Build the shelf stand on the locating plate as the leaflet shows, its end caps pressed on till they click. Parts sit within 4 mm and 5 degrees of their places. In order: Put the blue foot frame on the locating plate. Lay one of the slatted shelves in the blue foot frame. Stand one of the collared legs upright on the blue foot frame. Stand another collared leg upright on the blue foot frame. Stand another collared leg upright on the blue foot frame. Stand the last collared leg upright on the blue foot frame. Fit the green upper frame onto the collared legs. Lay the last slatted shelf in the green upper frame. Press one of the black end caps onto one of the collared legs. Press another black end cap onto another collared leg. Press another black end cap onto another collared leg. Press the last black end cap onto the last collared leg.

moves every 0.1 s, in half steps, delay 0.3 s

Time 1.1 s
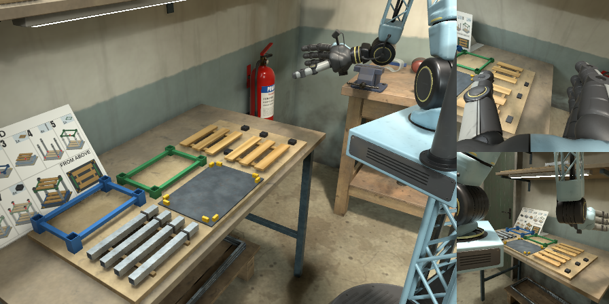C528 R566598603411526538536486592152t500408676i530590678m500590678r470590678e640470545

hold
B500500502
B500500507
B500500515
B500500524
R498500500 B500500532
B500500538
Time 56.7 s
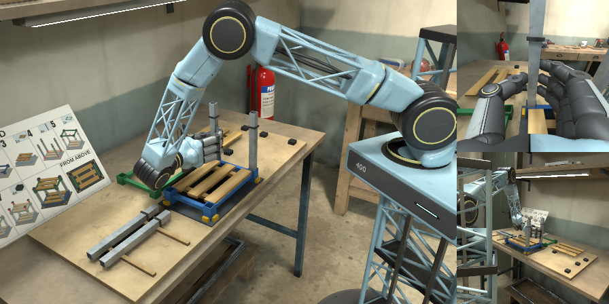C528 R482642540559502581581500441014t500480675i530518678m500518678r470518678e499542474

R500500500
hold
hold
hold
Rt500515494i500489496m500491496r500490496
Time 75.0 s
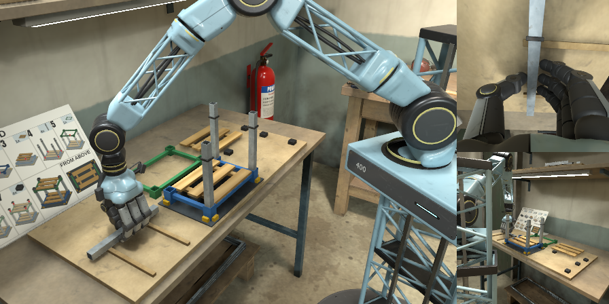C528 R425665454500600498583499445018t500478676i530520678m500520678r470519678e511520471

Rt500522492i500492496m500492496r500492496
Rt500528488i500488495m500488495r500487494
R500500500t500525489i500487495m500488496
R500492500r500486495
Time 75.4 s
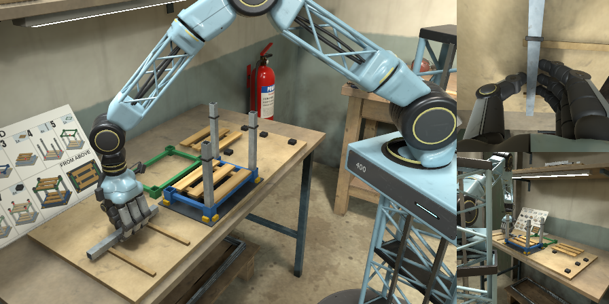C528 R425665454500600498583499445015t500479675i530518678m500518677r470517678e511520471

R500480500
R502462502502500498500
R505444507504500497500e520470484
R516434520517500492500e523466463
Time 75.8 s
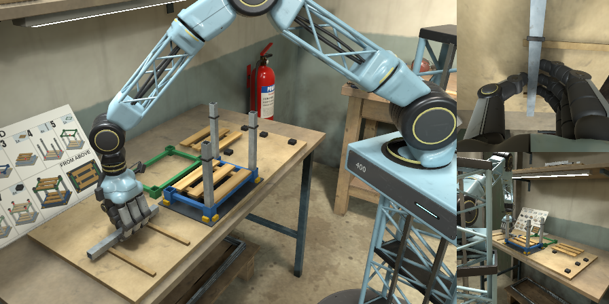C528 R425664454500600498583499445014t500480675i530518677m500518677r470517678e511519472

R531434540536502485500
R541436558551502476500
R544440566560502469500
R544442566561504465500
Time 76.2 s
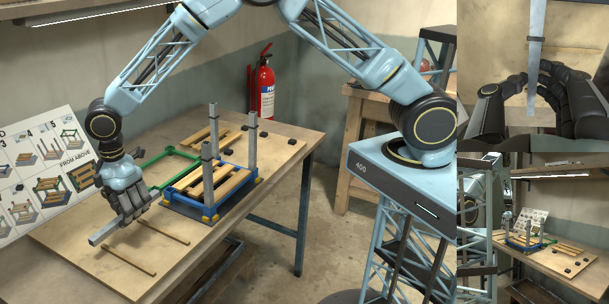C528 R429652459505599511583502444014t500480675i530518677m500518677r470517678e516513465

R540446562561504462500
R535450555560504459500
R528460546558506457500
R525466540558506455500
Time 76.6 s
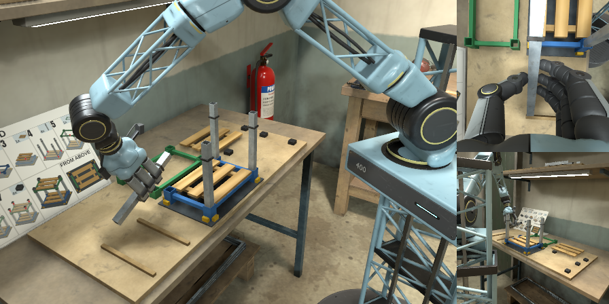C528 R438639473527583548583505444014t500480675i530518677m500518677r470517678e514516449

R523472537558506453500
R522476533556506455500
R520482531552506458500
R517488526543504463500e470592464
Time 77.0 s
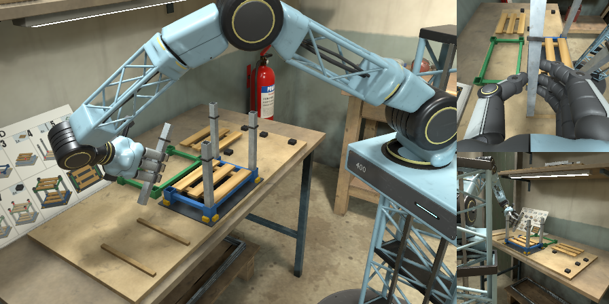C528 R444631483550547573582502443014t500480675i530518677m500518677r470517678e505533438

R513496522534502470500t500523490m500487495e481578461
R510504513525502481500e489564460
R507514507513500490500e494546467
R502514502507500495500e498528482
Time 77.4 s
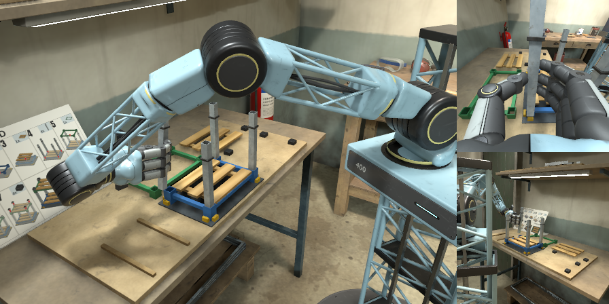C528 R448627489559509580580499441014t500480675i530518677m500518677r470517678e499551431

Re499514492
hold
hold
hold
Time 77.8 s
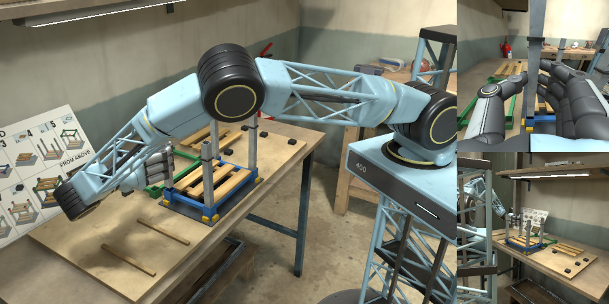C528 R449629490560501580580499440014t500480675i530518677m500518677r470517678e498558426

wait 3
R502502500500498500500
R502506500498496502500
R502508500
R502510500
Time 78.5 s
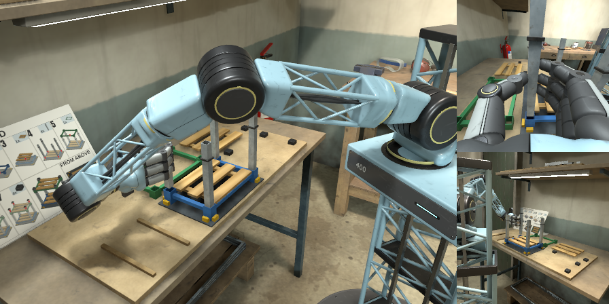C528 R449629490560501580580499440014t500480675i530518677m500518677r470517678e498558426

R502512500
R500512500
R500510500
R500512500
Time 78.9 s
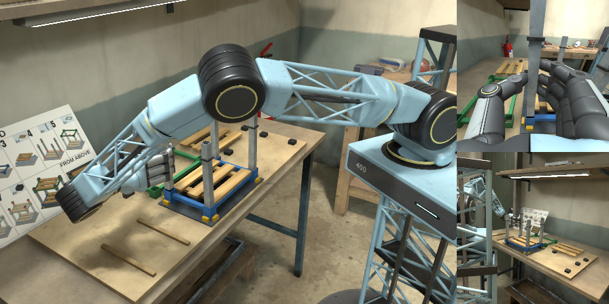C528 R449632490558502581581499442014t500480675i530518677m500518677r470517678e498558426

R500512500
R500510500
R500510500
R500510500
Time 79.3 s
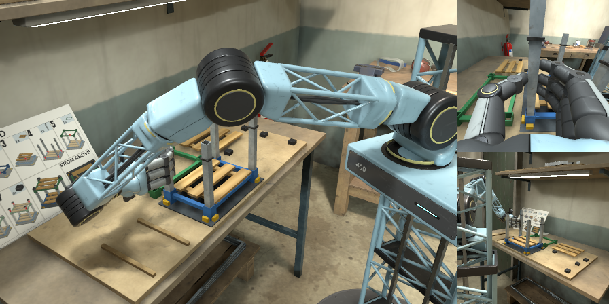C528 R449634490559502581581499441014t500480675i530518677m500518677r470517678e498560426

R500512500
R500510500
R502510500
R502510500
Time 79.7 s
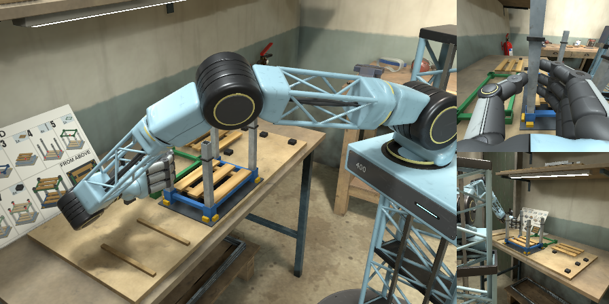C528 R449636490559502581581499441014t500480675i530518677m500518677r470517678e497562426

R500512500
R500512500
R500512500
R500510500
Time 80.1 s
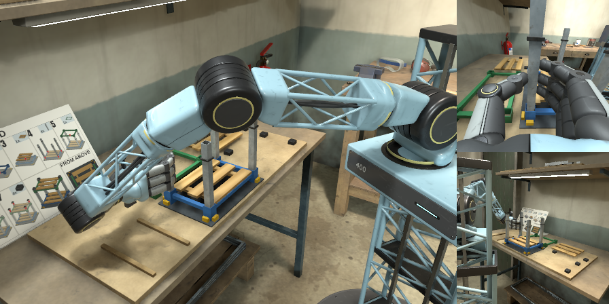C528 R449639490559502581581499442014t500480675i530518677m500518677r470517678e497564426

R500510498
R500510498
R500508500
hold
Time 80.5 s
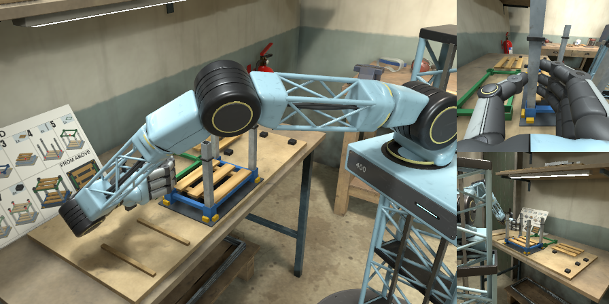C528 R449641490559502581581499441014t500480675i530518677m500518677r470517678e496566426

R500500500
hold
hold
hold
hold
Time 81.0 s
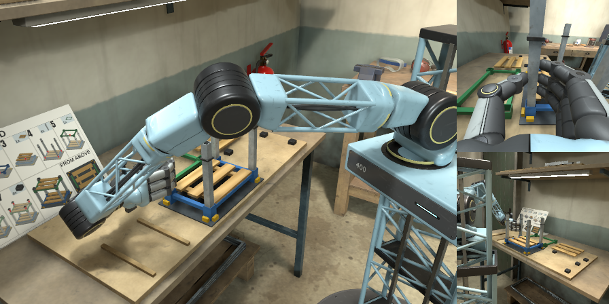C528 R449642489559502581581499442014t500480675i530518677m500518677r470517678e496566426

hold
Rt500515494i500492497m500491497r500491497
Rt500504499i500498499m500498499r500498499
R498500498t500499500i500501500m500501500r500501500
R497500496
R493500491t500499500i500501500m500501500r500501500
R488500484
R479498473499500504500t500497500i500504500m500504500r500503500
R472494466498498512500t500492500i500507500m500507500r500509500
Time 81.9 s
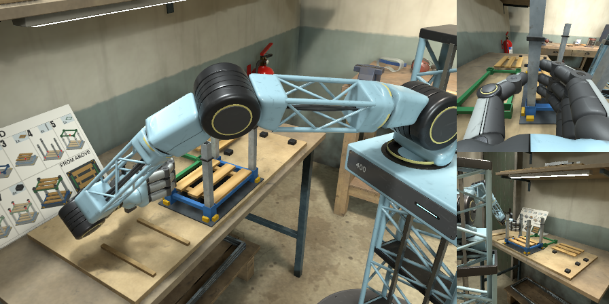C528 R448642489559502581581499441018t500478675i530519678m500519678r470519678e496567426

R471486474494498529500t500488500i500511500m500511500r500512500
R473478488492500545500t500487500i500512500m500512500r500513500
R477474503491504555500t500487500i500513500m500513500r500512500
R481476510489504557500t500487500i500512500m500513500r500512500
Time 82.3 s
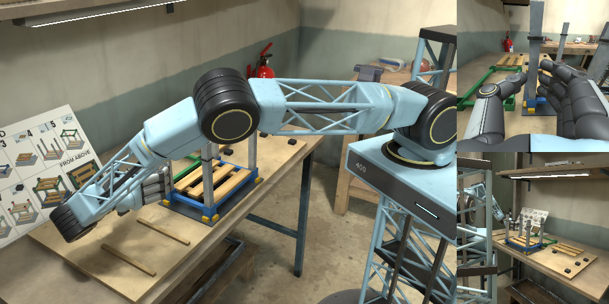C528 R443642483558507582582504442027t500474676i530524678m500524678r470524678e496567425

R484476512489506557500t500487500i500512500m500512500r500512500
R486476512489510557500t500487500i500512500m500512500r500512500
R488478515487512557500t500487500i500512500m500512500r500512500
R488478517485514557500t500487500i500512500m500512500r500512500
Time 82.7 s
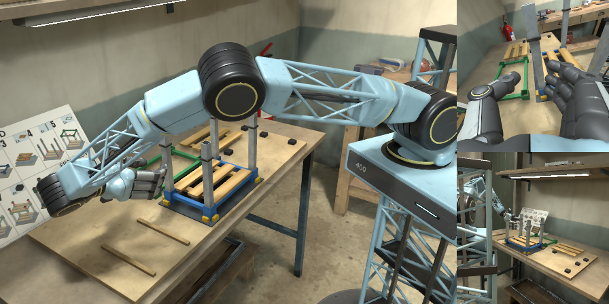C528 R439638483552534579573530439056t500459676i530539678m500539678r470539678e501549427

R491478519485516557500t500487500i500512500m500512500r500512500
R491480521485518555500t500487500i500512500m500512500r500512500
R493480523483522552500t500487500i500512500m500512500r500512500
R495480526481524552500t500487500i500512500m500512500r500512500
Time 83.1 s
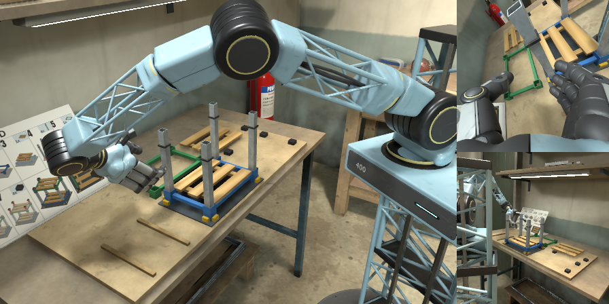C528 R436634486540559570550550429084t500445676i530553678m500553678r470553678e508531432

R496482530481526552500t500486500i500512500m500512500r500512499
R498484530479526550500t500488500i500512500m500512500r500511499
R500484534477528550500t500492500i500512500m500511500r500511500
R501486536478532548500t500490500i500511500m500511500r500511500
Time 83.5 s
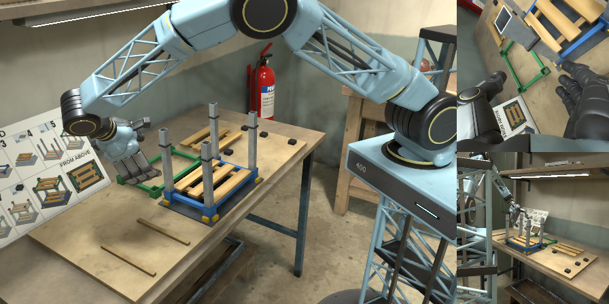C528 R434630491523579557516554418113t500431676i530567678m500567678r470567679e517515438

R507488543476534545500t500487500i500511500m500509501r500509501e545446542
R508492545476536543500t500487500i500511500m500507501r500507501
R513494554474540543500t500486498i500511498m500511498r500511498
R516500561475542539500t500490496i500510496m500512495r500512495
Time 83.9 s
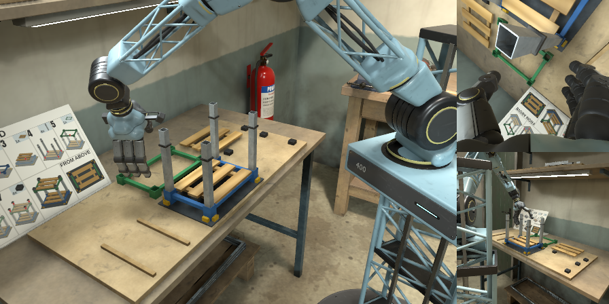C528 R433628498504591541480541411140t500419676i530582678m500582678r470582678e526502447

R522508567473548535500t500489494i500508495m500511494r500511494
R523516570474552531500m500507496
R523522572475558525500t500495497r500504498
R523530572475562519500
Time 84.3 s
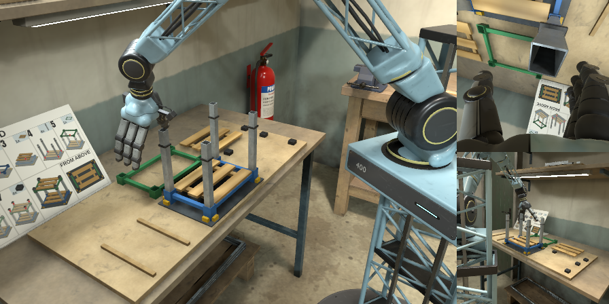C528 R435627509486596525445514418152t500404674i530595676m500594676r470594676e533495459

R516538563476564511500
R511542554477566505500
R505544541478566501500
R500544534480566497500
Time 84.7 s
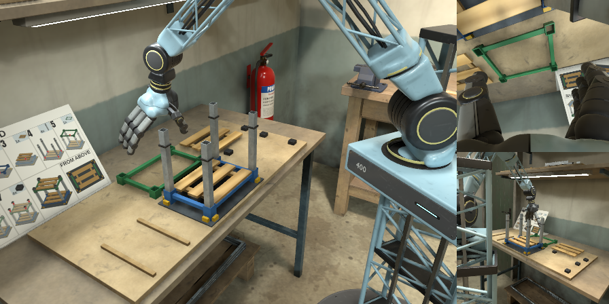C528 R440632524479596516415489449152t500398671i530599673m500599673r470600673e533495470

R494544528481566493500
R491546523483564492500
R490544519485562490500e444562497
R490540515487558488500
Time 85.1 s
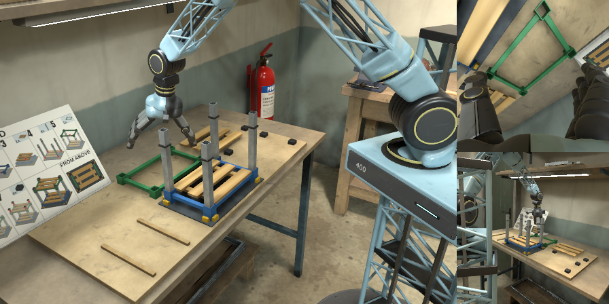C528 R440642532485599509401485498152t500398670i530599673m500599673r470600673e523505473

R489534509491548491500
R491528507495536493500
R496520503497522496500
R498514502498512498500
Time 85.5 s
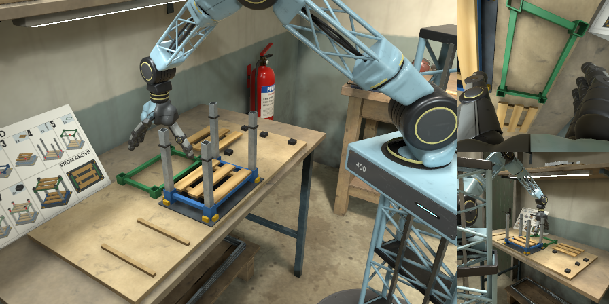C528 R438651536496600502409495542152t500398670i530599673m500599673r470600673e513517473

hold
R500500500500502500500
hold
hold
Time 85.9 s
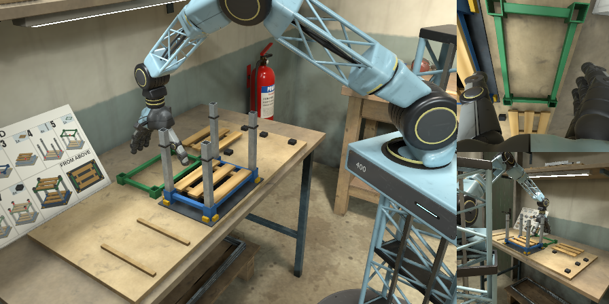C528 R437655537499600500417499555152t500398671i530599673m500599673r470600673e510521473

hold
R500500500
hold
hold
R502512502
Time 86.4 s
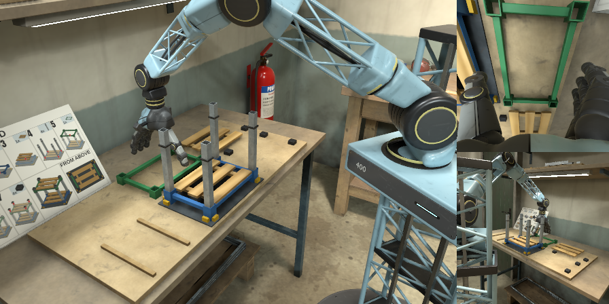C528 R437655536499600500417499555152t500398671i530599673m500599673r470600673e510521473

R502528502
R502542502
R502544502500498500500
R502540500
R500532500500500500500
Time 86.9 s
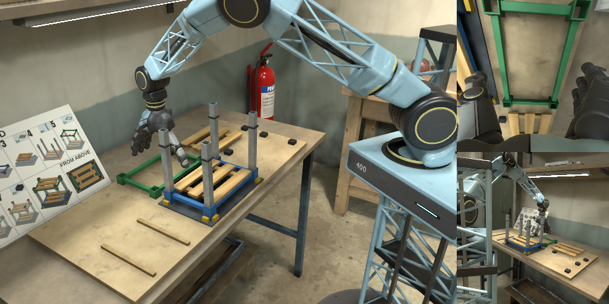C528 R437659537499600500417499555152t500398671i530599673m500599673r470600673e508524474

R500526498
R500518500
R502508500
hold
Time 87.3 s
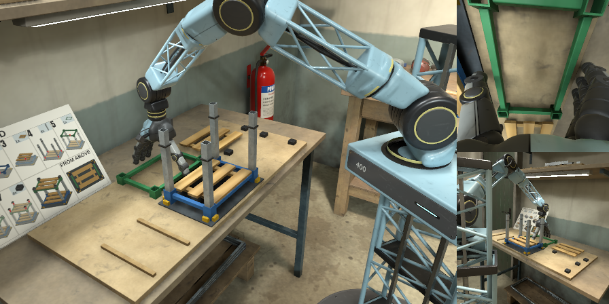C528 R438667537500600500417500555152t500398671i530599673m500599673r470600673e506528476

hold
hold
Rt500508504i500497502m500496502r500496502
Rt500511505i500493504m500493504r500493504
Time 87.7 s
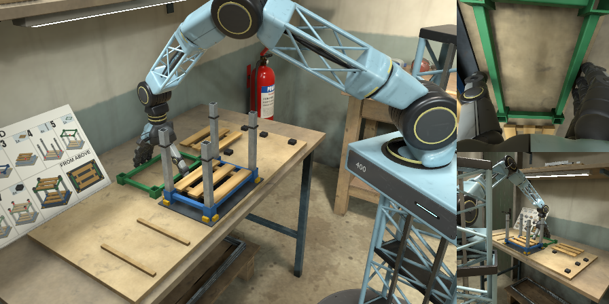C528 R438668537500600500417500555152t500398671i530599673m500599673r470600673e506528476

Rt500513505i500490505m500490505r500490505
Ri500489504m500489504r500489504
Rt500494497i500498500m500498500r500490502
Rt500502501i500498501m500498501r500498501
Rt500516507i500495503m500494503r500496502
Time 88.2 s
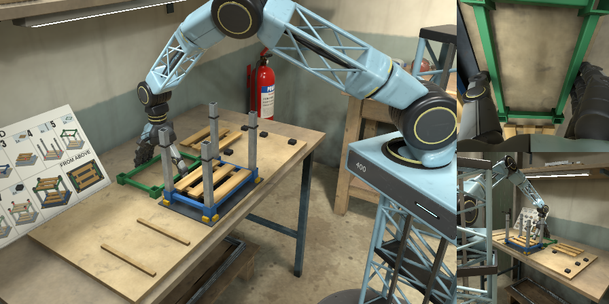C528 R438668537499600500417499555152t500407674i530593676m500593676r470593676e506528476

Rt500529510i500487505m500487505r500493504
Ri500488504m500488504
Rt500533510i500479505m500479505r500482505
R500496500t500533510r500481505
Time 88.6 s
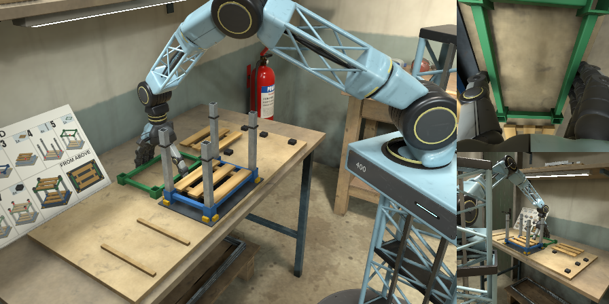C528 R438668537499600500417499555152t500406674i530592677m500591677r470591677e506528476

R500488500
R500472500i500483505m500483505r500485504
R500454500499500504500
R502434498497502510500e531452496
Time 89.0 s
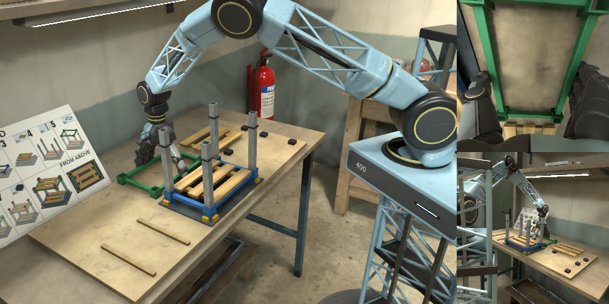C528 R438668537500600500416500555152t500405675i530588677m500588678r470588678e506528476

R504414499495506520500
R506398499492508529500e567410509
R508392497489508535500e580402518
R511394495489508537500e591404526
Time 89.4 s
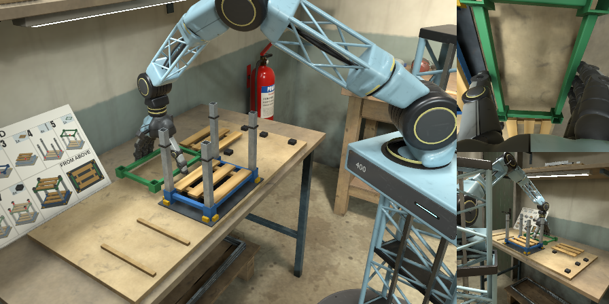C528 R438658537495600499417497556152t500405675i530589677m500589677r470589678e512518475

R511392489489508537500e601408529
R512388483487506537500e605414528
R514384472489504535500e607420514
R517386462494502531500
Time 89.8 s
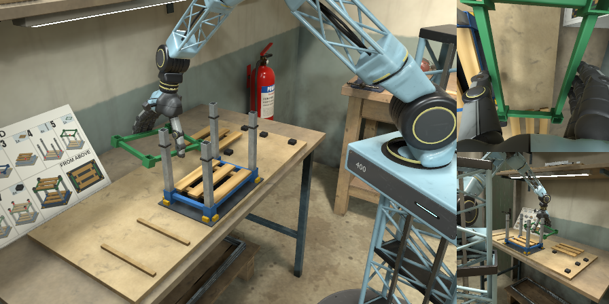C528 R439636536470595494424480561152t500405675i530589677m500589677r470589678e531498480

R523394445502496518500
R529404435507492507500
R533428432511490493500
R538450440512490485500m500482505r500486504
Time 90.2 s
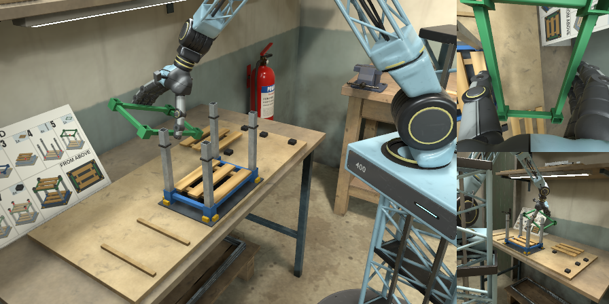C528 R441612529448585490432466565152t500405675i530589677m500589677r470588678e553483479

R545466447511490477500
R554476455512492471500
R574484459511496463500
R591488463507498459500
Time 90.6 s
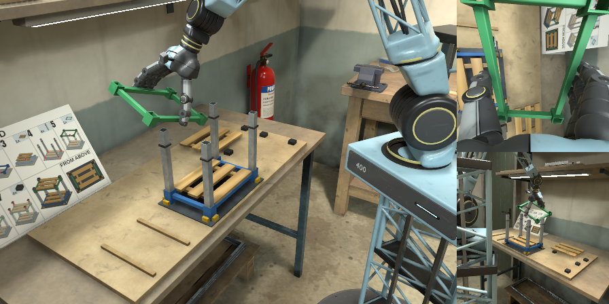C528 R449599516452588493426464557152t500405675i530589677m500589677r470589677e566475469

R600496477506500456500
R596504488505502458500
R577512494504504466500
R557514495503504474500
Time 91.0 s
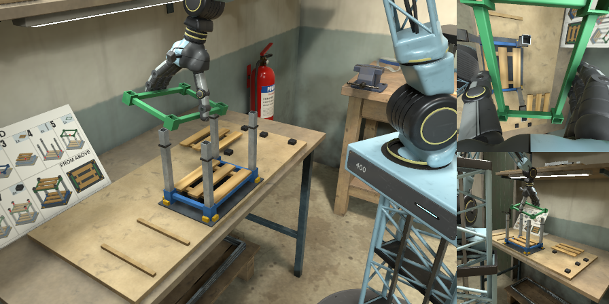C528 R466596508476597498417480553152t500405675i530589677m500589677r470589677e572473462

R536516501502502482500
R518518502
R506512501
hold
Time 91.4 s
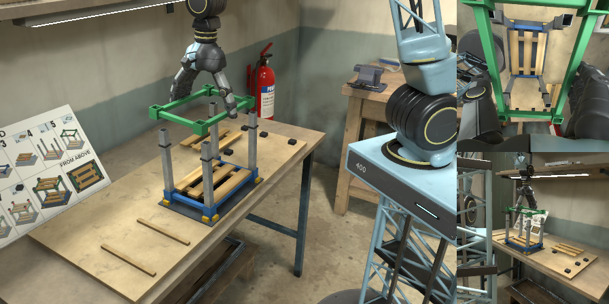C528 R481599506496600501416496554152t500405675i530589677m500589677r470589677e573472460

R502498500500500498500
Rt500535510r500487504
hold
hold
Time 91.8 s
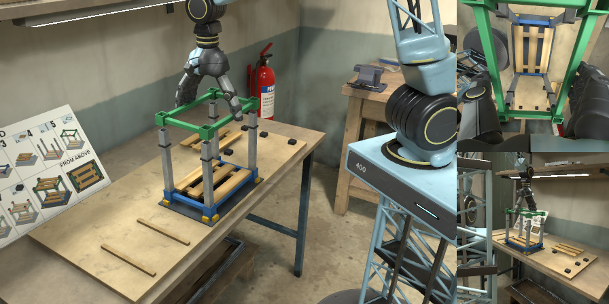C528 R483601506498600501416498554152t500405675i530589677m500589677r470589677e571473460

hold
R498498502
R496502503498502498500
R495504505497502496500
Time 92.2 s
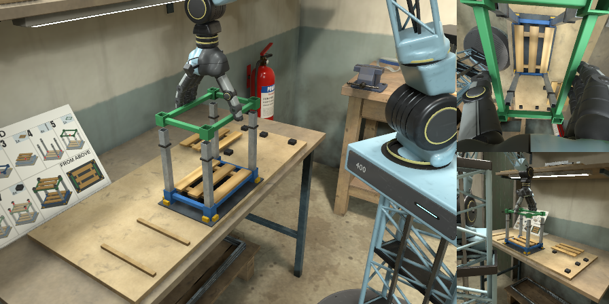C528 R483601507499600501416499554152t500405675i530589677m500589677r470589677e571473459

R496506503
R498508504
R502508500
R500508500
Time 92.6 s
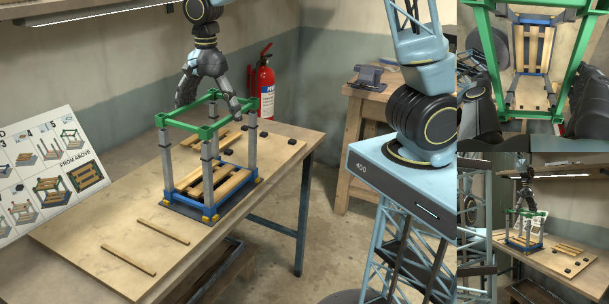C528 R482602507501600500416501555152t500405675i530589677m500589677r470589677e568474460

R500508500
R500510500
R500510500
R500508500
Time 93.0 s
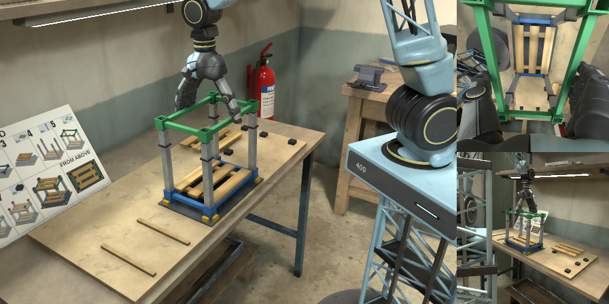C528 R482605507501600500416501555152t500405675i530589677m500589677r470589677e566475460

R502508500
R502510500t500536510i500482505r500488504
R500510500
R500508500
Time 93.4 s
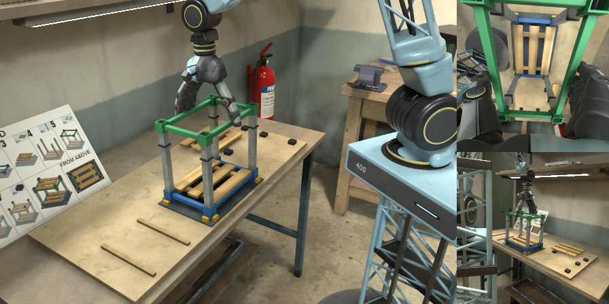C528 R482607507501600500416501555152t500405675i530589677m500589677r470589677e565475460

R500508500
R502508500
R500510500
R500510500
